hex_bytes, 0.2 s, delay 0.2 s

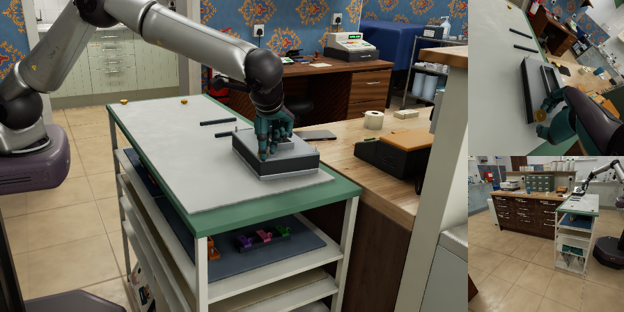R 79 351 845, 0 100 -1, 33 1 94, 30, tips 15 24 124, 24 68 125, 6 70 125, -10 40 66, -21 39 60. Base. Camera 1294, 1 40 92, 100 -2 0

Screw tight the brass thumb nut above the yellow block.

8047FE7FD80B803673AF5800800800800800800800800800800800800800800800800800800
